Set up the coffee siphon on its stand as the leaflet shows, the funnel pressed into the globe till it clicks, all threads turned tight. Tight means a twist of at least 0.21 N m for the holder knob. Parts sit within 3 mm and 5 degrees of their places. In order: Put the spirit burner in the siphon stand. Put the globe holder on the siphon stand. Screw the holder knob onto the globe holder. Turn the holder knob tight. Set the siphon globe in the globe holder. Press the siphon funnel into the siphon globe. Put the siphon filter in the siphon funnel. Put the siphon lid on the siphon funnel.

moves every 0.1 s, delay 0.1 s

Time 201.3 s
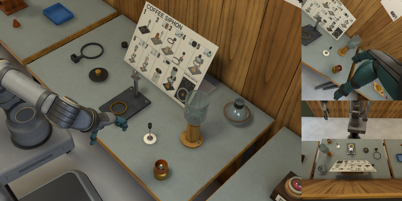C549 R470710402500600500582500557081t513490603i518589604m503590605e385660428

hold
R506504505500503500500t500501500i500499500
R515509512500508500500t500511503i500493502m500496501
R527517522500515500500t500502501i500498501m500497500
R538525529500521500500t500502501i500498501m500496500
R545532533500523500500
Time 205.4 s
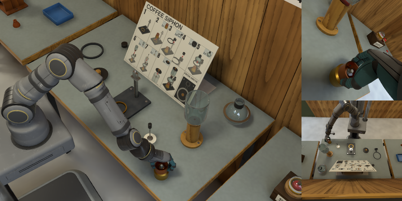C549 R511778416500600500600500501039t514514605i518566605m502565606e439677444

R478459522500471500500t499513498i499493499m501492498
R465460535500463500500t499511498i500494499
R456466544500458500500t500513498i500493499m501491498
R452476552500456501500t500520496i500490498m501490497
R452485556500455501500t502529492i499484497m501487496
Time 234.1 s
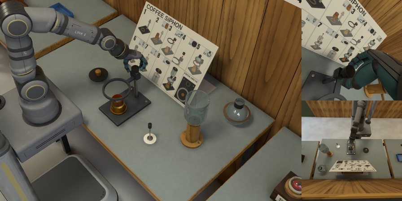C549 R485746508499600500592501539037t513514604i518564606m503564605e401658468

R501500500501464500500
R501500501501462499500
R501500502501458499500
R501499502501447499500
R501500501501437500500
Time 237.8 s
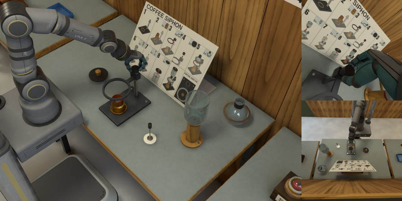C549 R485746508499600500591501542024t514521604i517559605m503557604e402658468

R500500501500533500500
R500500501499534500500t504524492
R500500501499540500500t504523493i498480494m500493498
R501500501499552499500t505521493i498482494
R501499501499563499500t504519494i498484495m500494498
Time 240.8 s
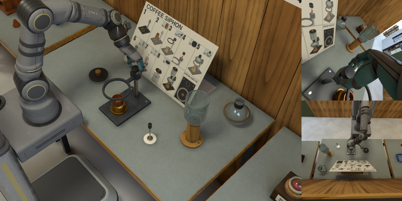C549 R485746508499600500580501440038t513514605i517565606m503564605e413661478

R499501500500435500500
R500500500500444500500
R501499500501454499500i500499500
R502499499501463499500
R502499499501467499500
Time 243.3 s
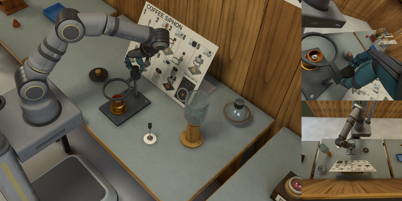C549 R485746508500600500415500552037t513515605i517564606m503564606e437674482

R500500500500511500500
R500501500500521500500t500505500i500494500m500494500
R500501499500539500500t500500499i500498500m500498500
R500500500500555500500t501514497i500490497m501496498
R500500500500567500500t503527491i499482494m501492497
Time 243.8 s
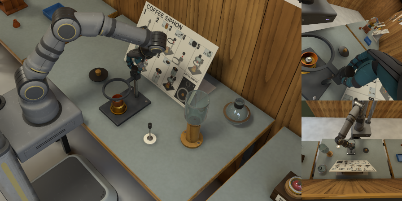C549 R485747508500600500432500573027t512518604i518558606m503558606e435672481

R500500500500572500500t505534486i499478491m501489495
R500499500500574500500t506531487i499479492m500490496
R500499500500574500500t506530488
R500499500500572500500t505528490i500480493m500491497
R499500499500569500500t504523493i499483495m500493498
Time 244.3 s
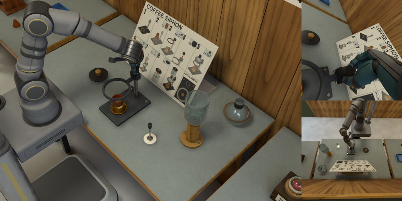C549 R485747508499600499524501597023t512521604i518557605m503556605e417662474

R499500499500559499500t504518495i499487496m500495499
R499500500500547499500t504514497i499489497m500496499
R499500500500537499500t504510498i500490498m501496499
R500500500500532499500t503508498i500491498m501497499
R499500501500530499500t502507499
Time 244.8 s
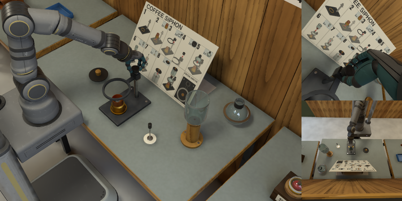C549 R485747508499600500583501556024t513521604i518559606m503557605e403658468

R499500501500530500500m500496499
R500500501500531500500t502512497i499488497m500495498
R500500501499532500500t503513497i499487497m500494498
R500500500499533499500
R500500500499540499500t504513497i499487496
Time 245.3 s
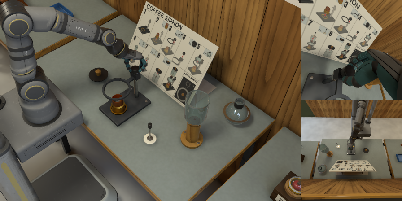C549 R485747508498600501599501516024t512521604i518559606m503558605e401658469

R501500500499552499500
R501500501499564499500
R501499501499571499500
R501499501499573499500
R500499501499574500500
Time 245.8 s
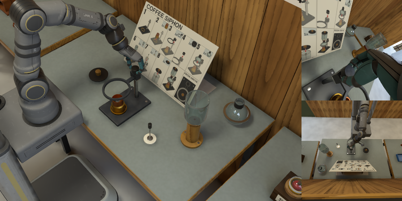C549 R485747508499600501582501442024t513520605i518558605m503556605e409660475

R500500501499574500500
R500500501499574501500
R500499500499574501500
R500499500499574501500
R501499500499561501500
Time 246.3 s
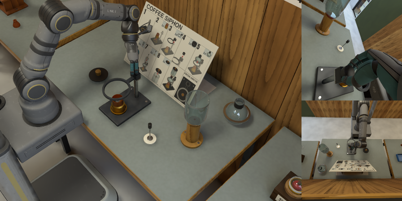C549 R485747508500600502503502400024t513520605i518558605m503556605e426669487

R501499500499539501500
R501499500499518501500i499489497m500497499
hold
hold
hold
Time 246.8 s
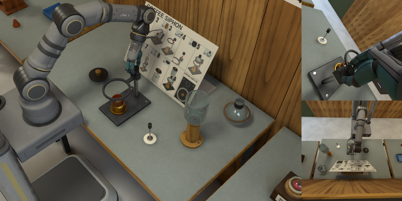C549 R485747508500600501451500413024t514520605i518558605m503556605e434675490

R500500500500493500500t501510498i499492498m500497499
R500500500500482500500t501503500i500497500m500499500
R500500500500463500500t500499500i500501500m500501500
R500500500500446500500t500499500m500502500
R501500500500433500500t499498500i500502500m500502500
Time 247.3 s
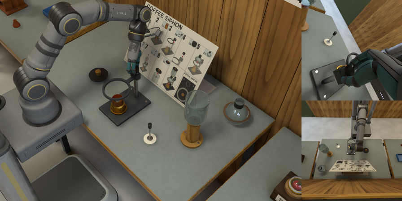C549 R485747508500600501465501406026t514519605i518559606m503557605e432673490

R500500500500427500500t500498500i500502500m500503500
R500500500500426500500t499495500i500505500m500506500
R499500500500426499500i500504500
R499500500500426499500t499497500m501504500
R499501500500427499500
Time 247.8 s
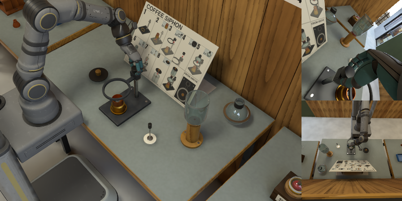C549 R485747508499600501565501424037t513514605i518564606m503563605e417663481

R499501500500430500500t500500499
R499501500500435500500
R500500500500443500500t500501500
R501499500501454499500
R502499499501463499500
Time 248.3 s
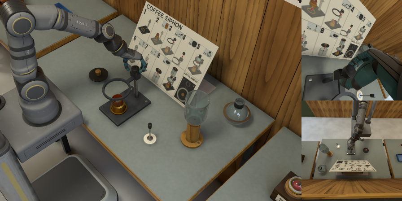C549 R484747508499600499600502507038t513514604i518564606m504564605e403658470

R502499499501468499500
R502500499500470500500
R501500500500468500500
R501501500500466500500
R501500501500464500500
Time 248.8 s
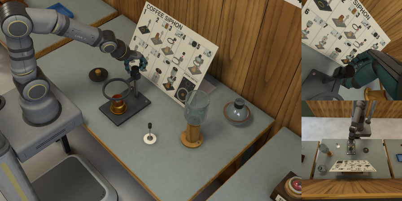C549 R485747508499600499589501545037t513515605i518564606m504564605e402658468

R501500501501463499500
R501499501501455499500
R501500501501444499500
R501500501501433500500
R501500501501428500500e552517518
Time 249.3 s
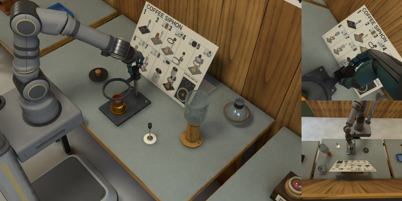C549 R485747508500600499543501590037t513515605i518564606m504564605e409659471

R501500500501426500500
R500501499501425500500
R500501499500425501500
R500502499500426501500
R500501499499440501500
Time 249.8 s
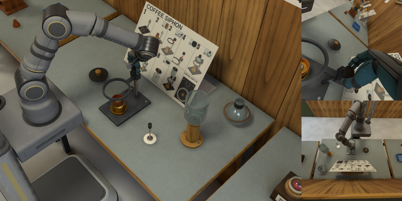C549 R485746508501600500444501583037t513515605i518564606m504564605e429668478

R500501500500463501500
hold
hold
R500501500500499500500
hold
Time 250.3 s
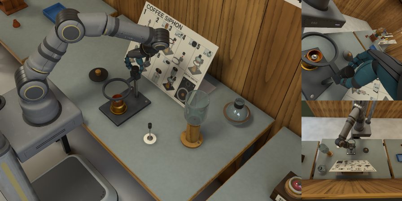C549 R485747508500600500415500552037t513515605i518564606m504564605e437674482

hold
R500501500500501500500t500504500i500495500m500496500
R500500500500504500500t500506500i500493500m500495500
R500500500500511500500m500495500
R500500500500521500500t500506500i500495500m500495500
R500501500500539500500t500508498i500494498m500498499
R500500500500555500500t502521493i499486495m500494497
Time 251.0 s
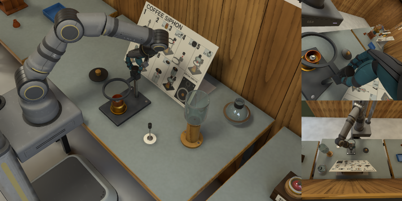C549 R485747508500600500420500560028t513519605i518559606m504559605e436673481

R500500500500567500500t504531487i499480492m500492496
R500500500500572500500t505527490i499482494m500493498
R500499500500573500500t505529489i499480493m500492498
R500499500500573500500m500493498
R500500500500572500500t505526491i500482494m500494498
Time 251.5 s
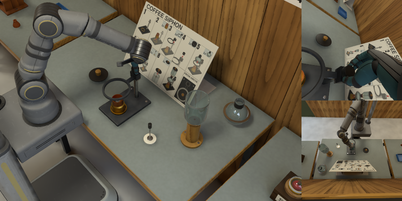C549 R485747508500600499494501600023t512521604i517557605m503556604e422663475

R499500499500569500500t504521494i500485496m500496499
R499500500500559499500t504518495i500487497m500497499
R499500500500547499500t504516496i499488497
R500500500500537499500t504513497i499488497
R500500501500532499500t503512497i499489497m501496499
